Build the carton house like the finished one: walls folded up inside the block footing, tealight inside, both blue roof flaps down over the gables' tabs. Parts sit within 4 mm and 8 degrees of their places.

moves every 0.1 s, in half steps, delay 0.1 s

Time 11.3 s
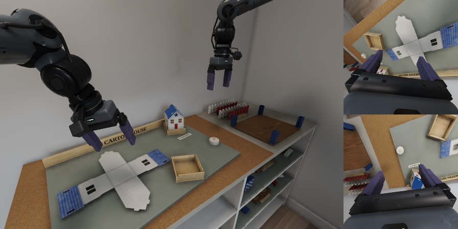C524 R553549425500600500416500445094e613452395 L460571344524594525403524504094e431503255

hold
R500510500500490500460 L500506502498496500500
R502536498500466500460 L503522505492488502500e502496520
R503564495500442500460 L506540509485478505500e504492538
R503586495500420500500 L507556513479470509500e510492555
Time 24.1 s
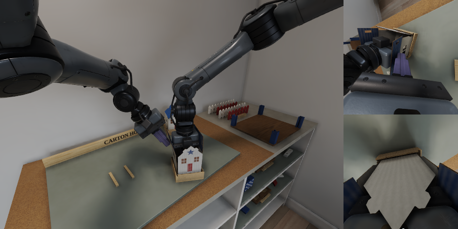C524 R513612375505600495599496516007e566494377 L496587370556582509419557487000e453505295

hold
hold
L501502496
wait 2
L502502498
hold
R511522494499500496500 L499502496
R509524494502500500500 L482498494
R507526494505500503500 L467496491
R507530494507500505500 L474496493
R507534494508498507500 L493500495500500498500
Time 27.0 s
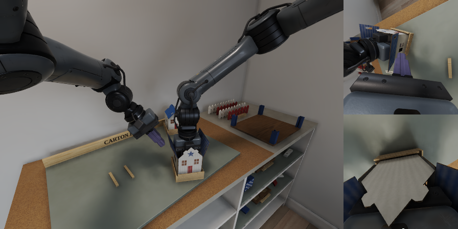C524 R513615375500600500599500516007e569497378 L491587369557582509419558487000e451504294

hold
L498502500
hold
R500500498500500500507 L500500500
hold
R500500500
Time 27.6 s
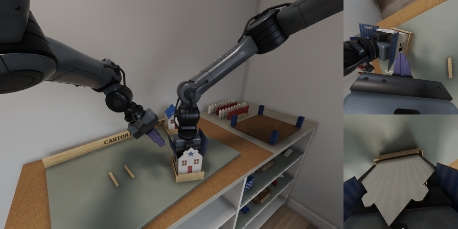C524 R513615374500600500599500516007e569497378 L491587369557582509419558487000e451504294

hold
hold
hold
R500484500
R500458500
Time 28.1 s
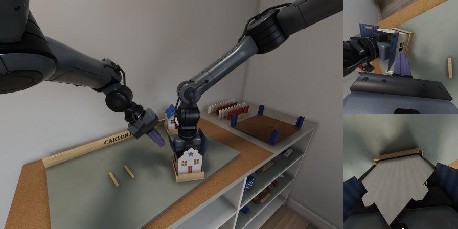C524 R513615374500600500599500516014e569497378 L491587369557582509419558487000e451504294

R498430502
R500408502
R504398501498500502500
R510396500498500509500
R527404500495500524500e596442545
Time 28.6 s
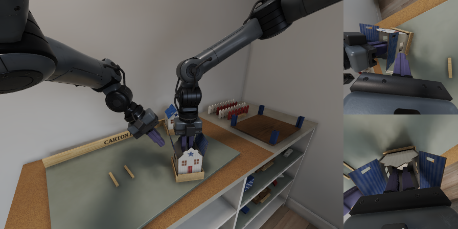C524 R513595374498600500599502516014e575485386 L491587369557582509419558487000e451504294

R545414501492500539500
R562440501490500549500
R572476501489500555500
R572510503491500553500
R565536507493502542500
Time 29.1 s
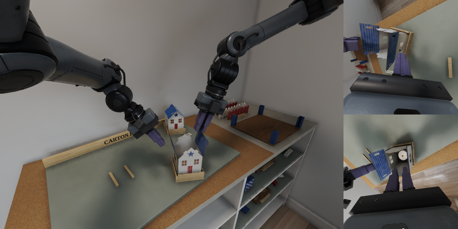C524 R526576375463593493592538514014e617477393 L491587369557582509419558487000e451504294

R547548508496500529500
R526548507499500515500
R500536502 L511498502
R474516495 L534494507500502500500
R460502494 L551492510
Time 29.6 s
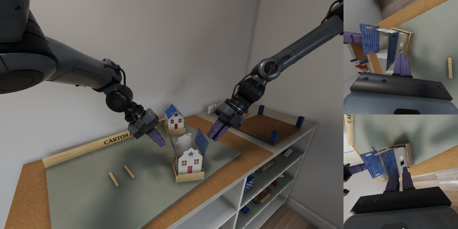C524 R536586376443582491581558512014e636484387 L492587369557582509419558487000e451504294

R456498493e458504513 L553496507
R458502493 L544502505
R462508494 L538506504
R469512496 L532510505
R477514497 L526514505
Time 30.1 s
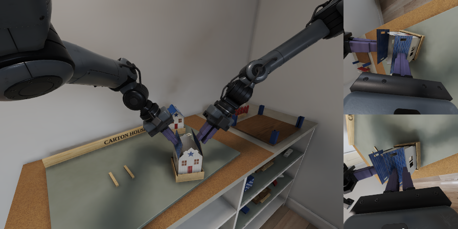C524 R525587374443582491581558512014e626486389 L505586371557582509419558487000e455506296

R483514497 L517514503
R487512499 L513514501
R491510498 L508510500
L504506499
hold
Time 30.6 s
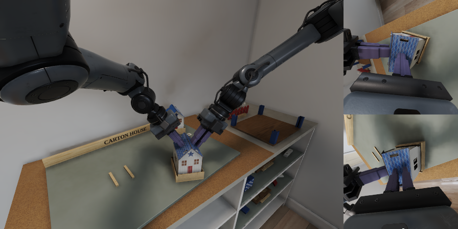C524 R520590374443582491581558512014e621489389 L509589372557582509419558488000e459508298

L502504500
hold
R504496499500500500540 L498496498500500502540
R515480501500500500540 L487482497500500502540
R526462505500500500540 L475464497500500500540
R533450509500500500540 L465450497500500498540e465474491
R536448507500500500540 L462446496500500498540
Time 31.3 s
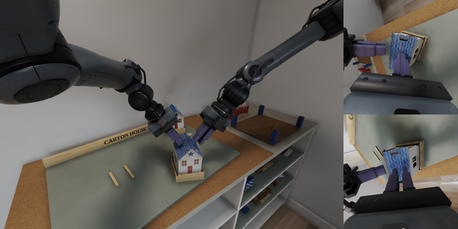C524 R523586374443581491581558512021e625486389 L506585372557582509419558488000e456507296

R534450505500500500540 L464450495500500500540
R529458504500500500540 L471458496500500500540e474472491
R521470504500500500530 L479470496500500500540e477472497
R513482501 L487482497500500500540e485482499
hold
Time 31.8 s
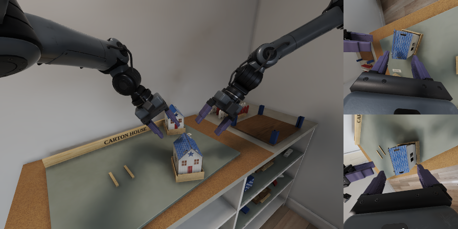C524 R532574376443581491581558512093e637479388 L498573371557582509419558488068e447499294

R502498500 L500498500
R500500500
hold
hold
hold
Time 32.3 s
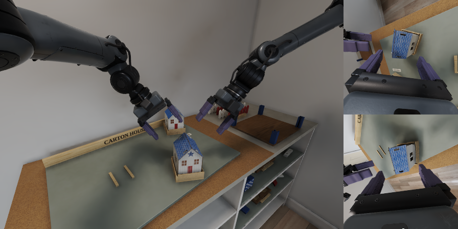C524 R532573376443581491581558512094e637478388 L497572370557581509419558488093e447499294

hold
hold
hold
hold
hold
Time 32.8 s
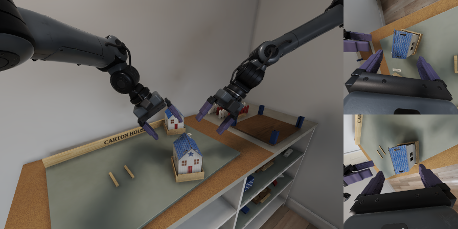C524 R532573376443581491581558512094e637478388 L497572370557581509419558488093e447499294

done
